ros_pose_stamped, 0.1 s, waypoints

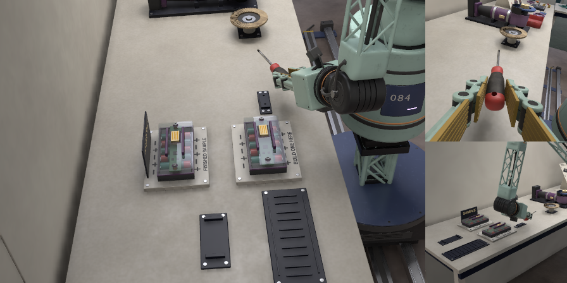R 273 -374 85, -84 -28 -47, -32 95 0, 32. Camera 1418 -556 933, -74 -1 -68, 4 100 -6
pose: {position: {x: 0.2727, y: -0.3743, z: 0.0847}, orientation: {x: 0.138, y: -0.847, z: 0.083, w: 0.506}}
gripper: {position: 0.0325}

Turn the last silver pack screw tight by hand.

pose: {position: {x: 0.2727, y: -0.3742, z: 0.0839}, orientation: {x: 0.135, y: -0.844, z: 0.081, w: 0.512}}
gripper: {position: 0.0232}
